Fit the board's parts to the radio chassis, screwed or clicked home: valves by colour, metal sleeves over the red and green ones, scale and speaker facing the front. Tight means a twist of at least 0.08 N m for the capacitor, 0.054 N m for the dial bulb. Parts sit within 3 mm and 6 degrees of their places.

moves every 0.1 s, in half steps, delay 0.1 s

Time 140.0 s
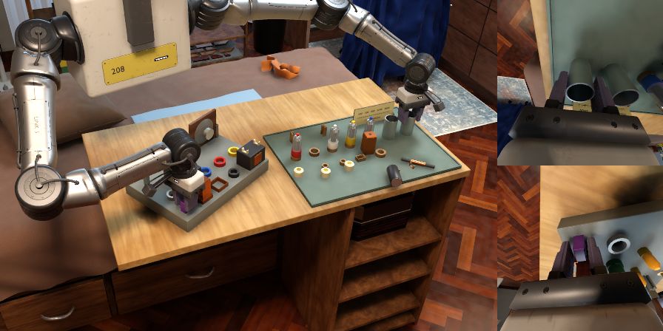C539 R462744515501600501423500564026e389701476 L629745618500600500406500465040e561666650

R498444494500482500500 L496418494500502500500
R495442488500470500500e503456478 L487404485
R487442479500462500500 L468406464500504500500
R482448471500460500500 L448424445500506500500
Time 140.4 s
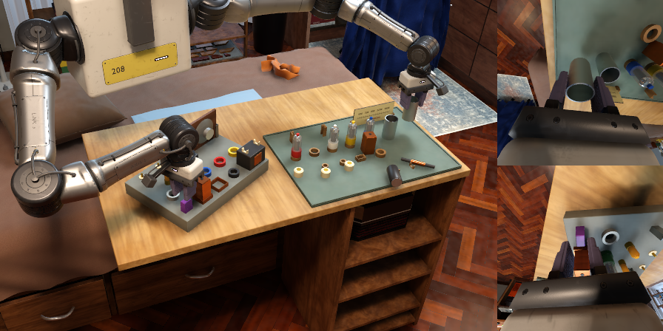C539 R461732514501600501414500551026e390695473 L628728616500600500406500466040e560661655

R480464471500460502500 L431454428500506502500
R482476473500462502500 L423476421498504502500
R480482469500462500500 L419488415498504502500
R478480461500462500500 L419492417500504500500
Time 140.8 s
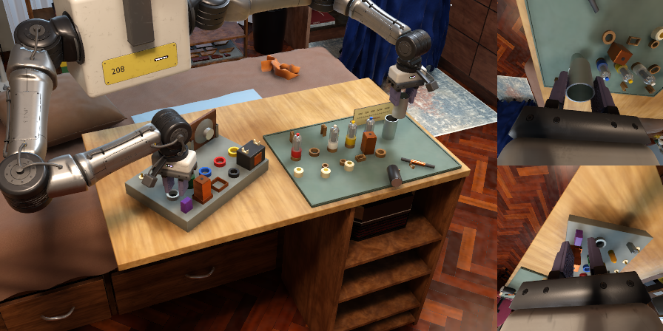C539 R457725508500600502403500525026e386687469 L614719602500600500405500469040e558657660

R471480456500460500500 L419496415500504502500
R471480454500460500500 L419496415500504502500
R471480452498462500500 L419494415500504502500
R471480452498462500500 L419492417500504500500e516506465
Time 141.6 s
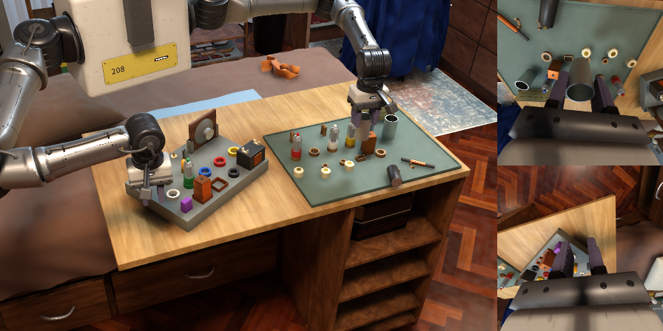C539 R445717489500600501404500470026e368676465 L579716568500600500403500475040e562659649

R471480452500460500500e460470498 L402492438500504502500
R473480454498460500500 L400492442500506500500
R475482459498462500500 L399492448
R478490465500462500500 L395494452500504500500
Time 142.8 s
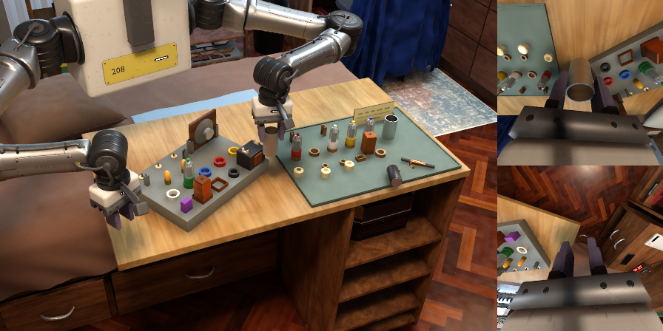C539 R432713468500600500439500421026e350668466 L513711545501600500401501484040e566668610

L385492493500504502500
L385492493500504500500
L385492493500506500500
L385494491
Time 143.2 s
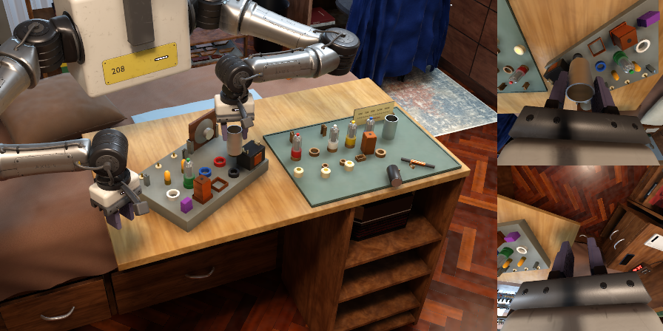C539 R432713468500600500439500421026e350668466 L489710544500600500401500487040e560672589

L387498489500504502500
L393504487500504502500
L417508485
L445512485500502500500
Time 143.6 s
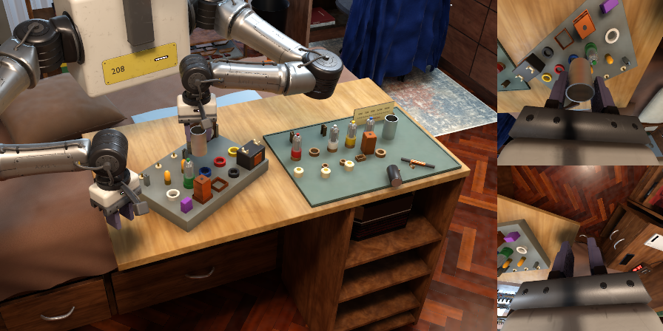C539 R432713468500600500439500421026e350668466 L467710542500600500401500490040e547675565

L475510492
hold
hold
hold
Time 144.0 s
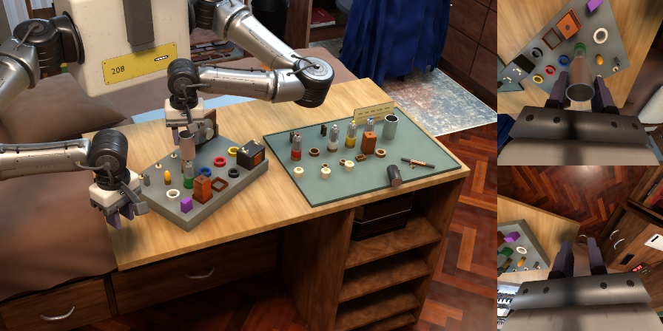C539 R432713468500600500439500421026e350668466 L462711540500600500400500490040e540677558

L500508498
L500518498
L500528498
L500532500
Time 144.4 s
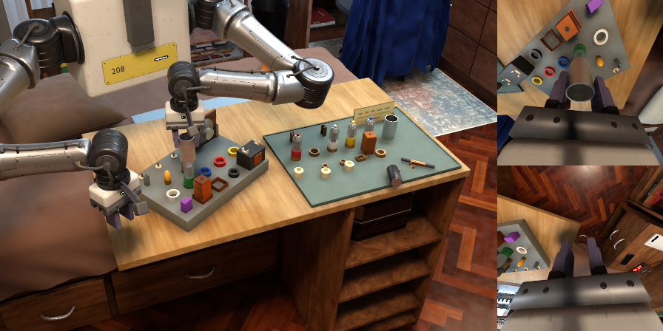C539 R432713468500600500439500421026e350668466 L462714540500600500400500490040e540679558

L500546500
L500560500
L500568500
L500566502
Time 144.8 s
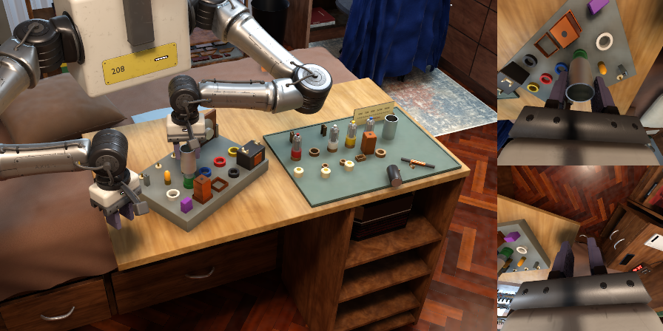C539 R432713468500600500439500421026e350668466 L462724540500600500400500490040e540684561

L500554500e499524512
L500540500e500514508
L500528500
L500522500
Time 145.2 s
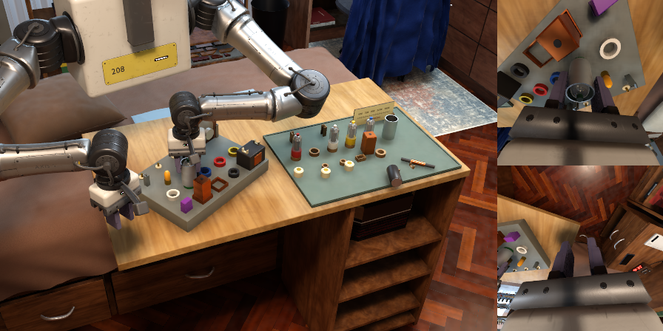C539 R432713468500600500439500421026e350668466 L462734540500600500400500490040e540690564

L500520500
L500520500
L500516500
hold
hold
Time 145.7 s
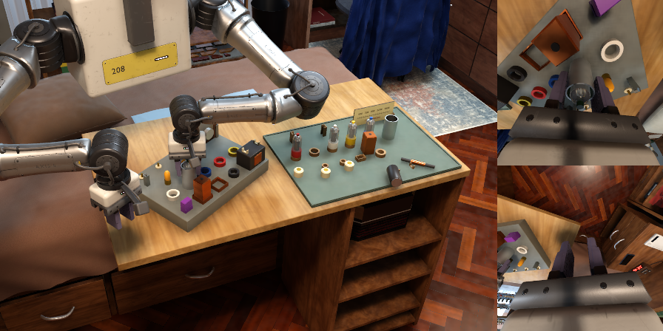C539 R432713468500600500439500421026e350668466 L462736540500600499400500490040e540691564

L500510500
L500506500502500500511
L500504500
hold
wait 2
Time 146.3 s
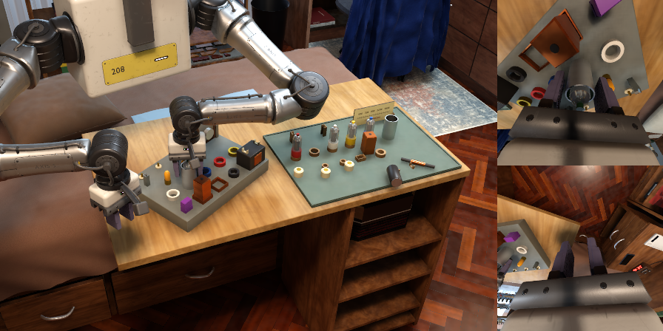C539 R432713468500600500439500421026e350668466 L462737540500600500400500490051e540692564

hold
L500476500
L502450500500500500495
L514426501498500500500
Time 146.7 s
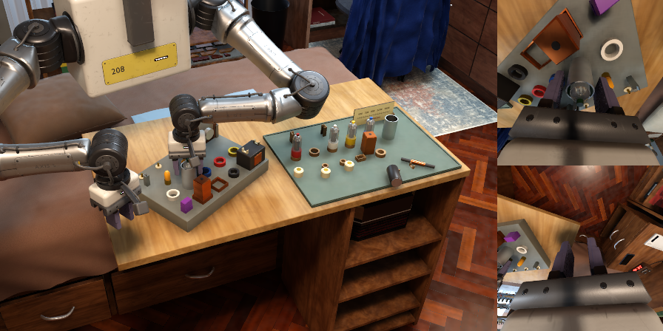C539 R432713468500600500439500421026e350668466 L462734540500600500400500490051e540691564

L532422504498502500500
L565446510
L591478514498504500500
L609504519
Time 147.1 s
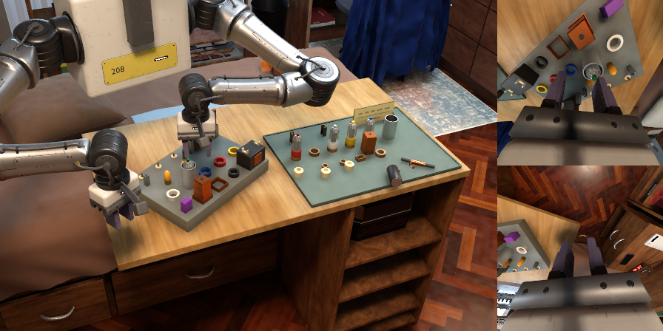C539 R432713467500600500439500421026e350668466 L471721541500600499400500491046e546682567

L611514519498502500500
L611520519498502500500
L611520517498504498500e545472615
L613520517
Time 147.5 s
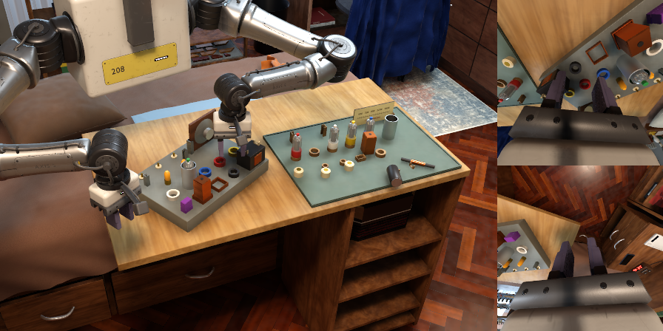C539 R432713468500600500439500421026e350668466 L494724544499600497400499494046e559678590

L611518517498502498500
L611520519498502500500
L611520519498504500500
L611520517
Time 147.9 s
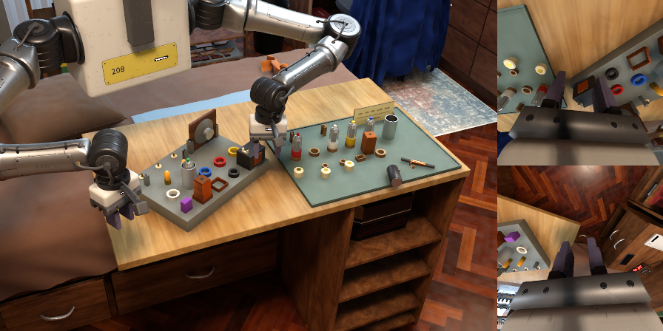C539 R432713468500600500439500421026e350668466 L517728548499600496400499496046e565672612

L611518517498502498500
L611518517498502498500
L611518517498502500500e497482552
L611520517498502500500e497484542
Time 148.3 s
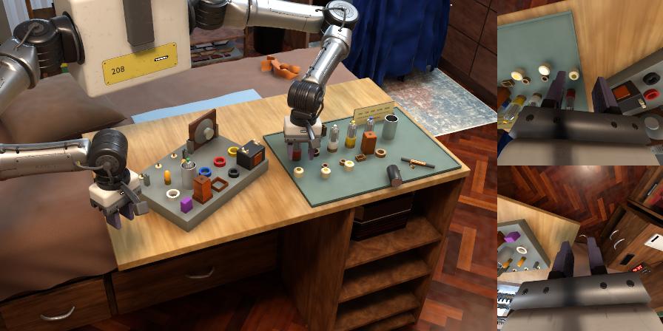C539 R432713468500600500439500421026e350668466 L540732551500600495400499498046e566669628

L611518517498504498500e496488536
L611520517498504498500e496494530
L611518517e497496520
L611518517498502500500e499498510
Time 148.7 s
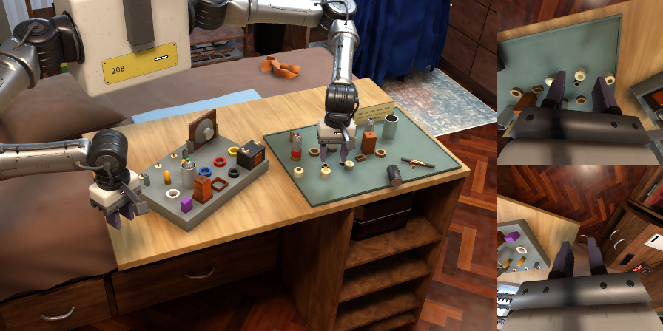C539 R432713468500600500439500421026e350668466 L563736555499600493400499500046e565666636

L611518517498502500500e500498502
L611518517498502498500
L611520517498504498500
L609522517498504498500
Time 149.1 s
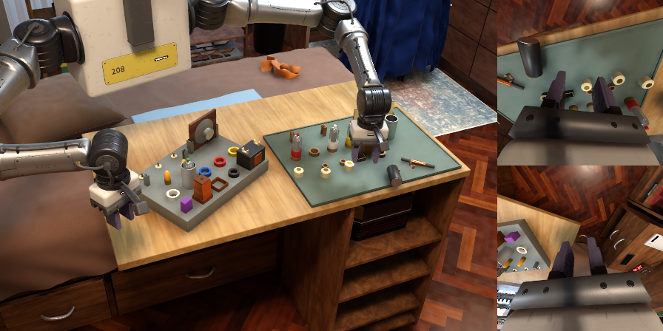C539 R432713468500600500439500421026e350668466 L586740558499600492400499501046e565666636

L601524516
L579522511498502500500
L553520507
L526512502
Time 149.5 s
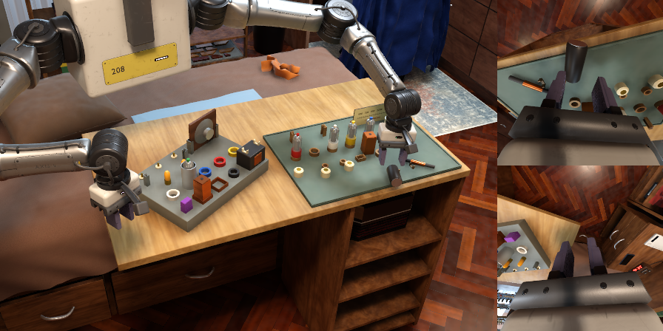C539 R432713468500600500439500421026e350668466 L605744561499600491400499504046e565669631

L508504500500500498500
hold
hold
L498514498
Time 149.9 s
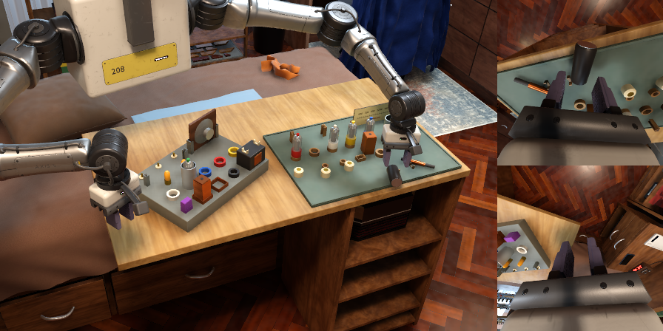C539 R432713468500600500439500421026e350668466 L607745561499600491400500504046e565670630

L498528498
L498538496
L498538496
L500532496
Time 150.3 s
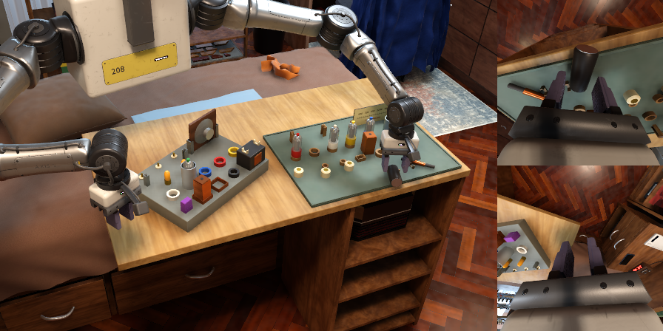C539 R432713468500600500439500421026e350668466 L607751561499600491400500504046e565673628

L500524498
hold
hold
L500500500
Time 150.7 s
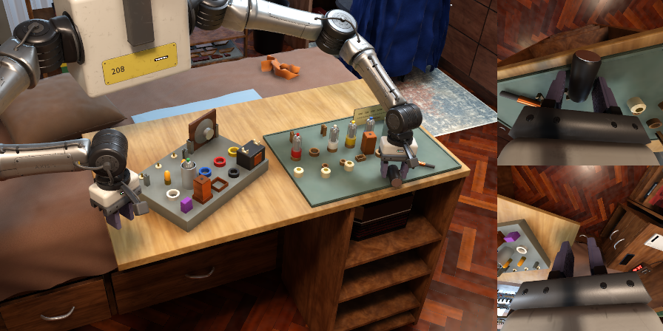C539 R432713468500600500439500421026e350668466 L607755560500600491400500504046e565675626

L500500500500500500460
L500500500500500500460
L500500500500500500460
L500500500500500500460
hold
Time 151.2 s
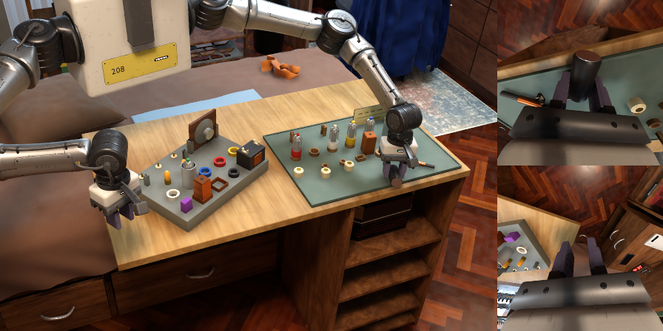C539 R432713468500600500439500421026e350668466 L607755560500600491400500504033e565675626

hold
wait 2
R500486500500492500521
R502470504498484502500
R511448513496474502500
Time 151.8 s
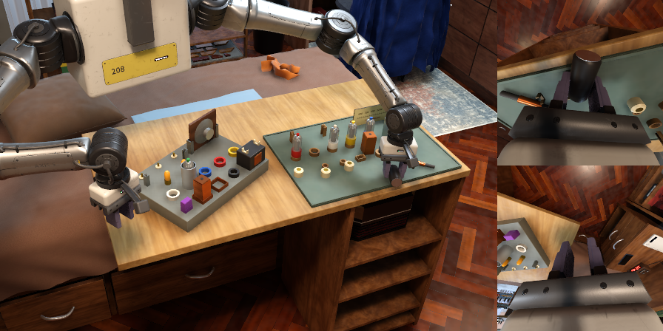C539 R432711468500600500442500419026e350668466 L607755561500600491400500504033e565675626

R519438523494466502500
R522446527494464502500
R520466525494464504500
R522478527494462502500
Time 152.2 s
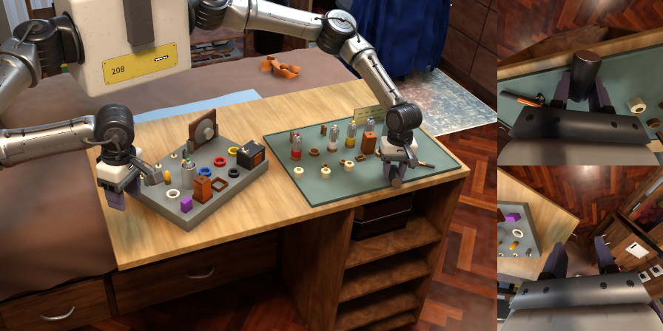C539 R435700472498600495462495408047e354663465 L607755560500600491400500504033e565675626

R524484529492462502500
R530482538492462502500e540484492
R537480544494462500500 L500496500e504492496
R539478548494462500500 L500478500500502500500
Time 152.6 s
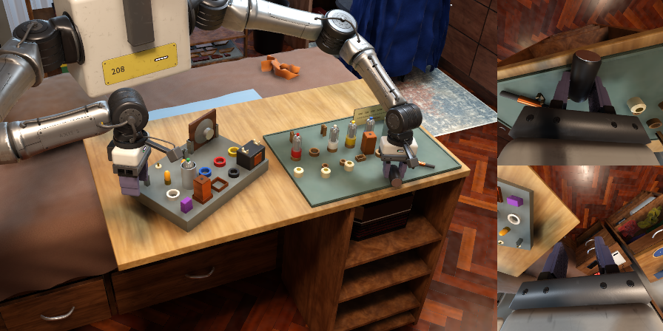C539 R441696479499599490488490401047e362661463 L607755561500600491400500504033e565675626

R539478548494462500500 L498452498498504500500
R541478550492462500500 L486424499490512501500
R541478550494462498500 L474408496482522501500
R539478552494462498500e556474501 L464422494480528503500
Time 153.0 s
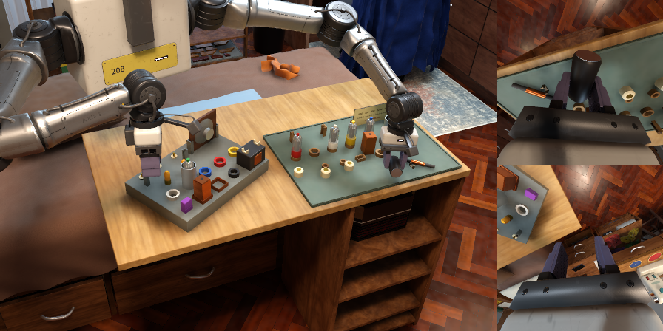C539 R449692489502599485515485402047e373658462 L605743560499599486400500509033e565670630

R539478550494462498500e552454503 L455446491478528505500
R539476548494462496500e550454505 L441460490478530505500
R539478548494462496500 L429458488476530507500
R541480552494462496500 L417456489477532509500
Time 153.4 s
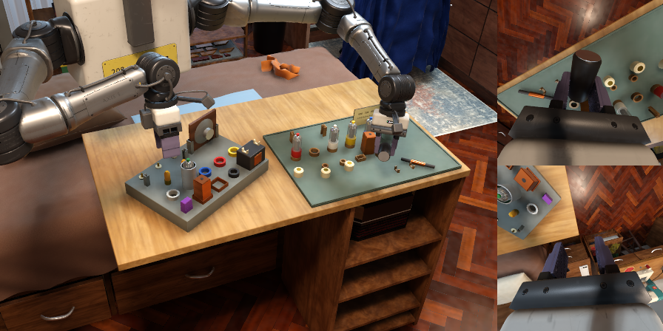C539 R457687499508598482541480411047e384650462 L594732558492596473405500530033e564666641

R541480552494462496500 L413454489479532509500
R541476550496464496500 L409452490479532511500
R541478548496462494500 L409452488479530513500
R541478550496462494500 L407452488479530515500
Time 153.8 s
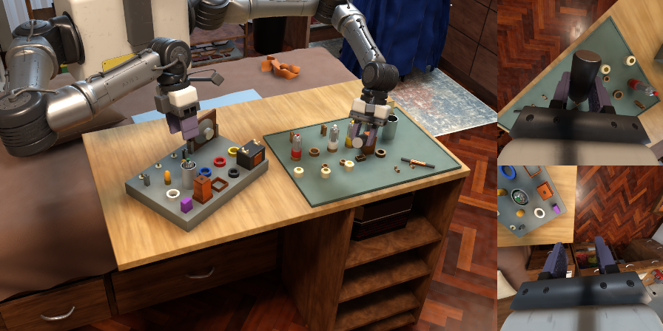C539 R466683509516597481562475426047e396647465 L576722556478590461414500550033e562662649

R539478552496462494500 L409452490481532515500
R541476552496462494500 L407452490481532515500
R541478550496462494500 L407452492481532517500
R541478550496462494500 L407450492481532519500
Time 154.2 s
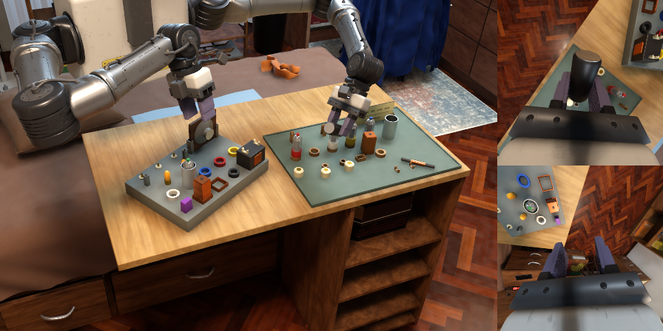C539 R474678520525595483579470446047e406644468 L557713554460581457427500568033e561660653

R541478552498462494500 L409450492483532519500
R541478552498462492500 L409450492485532519500
R539478552498462492500 L407452492487532521500e507498486
R539478552500462492500 L407452494487532523500e509496477
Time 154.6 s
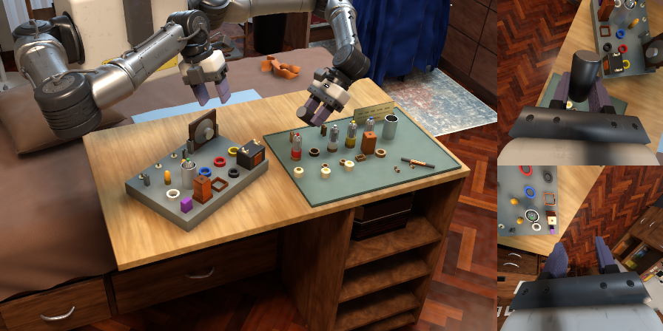C539 R483674530533594489589465470047e416642472 L539702553441569459444500583033e561660653

R539478552500462494500 L409450494487532523500e508504475
R535482544500462492500 L411450493489530523500e510508467
R528486538500462492500 L414452495491530523500e510514463
R533494544501464492500 L420460495493528520500e512510461
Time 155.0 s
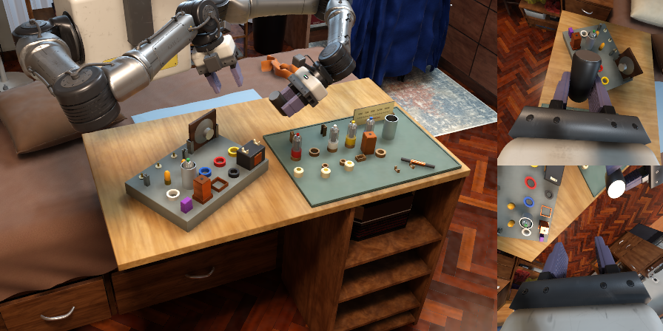C539 R490669540539592498592461495047e423641476 L520692552423556470463500593033e563660648

R539500554502468494500 L430472496495526518500e509516459
R535506548500474496500 L442482498495520514500e508514465
R524506531500482496500 L454488499497514512500
R509508513 L472496498
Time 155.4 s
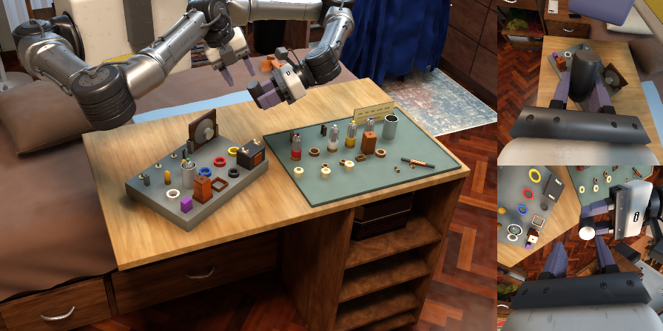C539 R498669549542591507589457515047e430642481 L506687552413545482480500598033e564663640

R502502504
R500500502500498500500 L500500500500500500500
hold
hold
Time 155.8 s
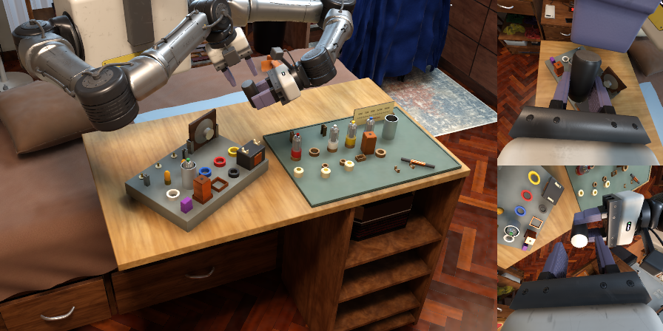C539 R498670551542590508589457517047e432644482 L504686551411543483481500598033e565664638

R504514502
R510528503
R516540505
R518542505
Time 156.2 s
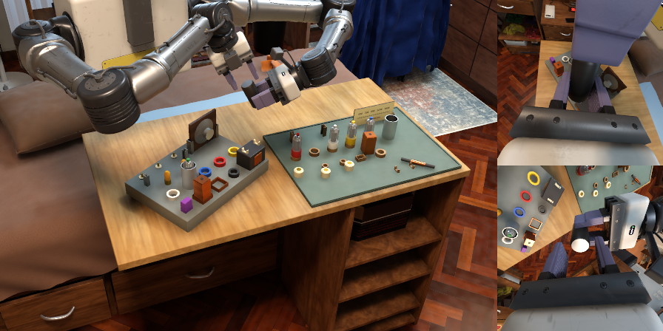C539 R500674551542590508589457517047e432645482 L504687551411543483481500598033e565664638

R516536503
R512526501500500498500
hold
hold
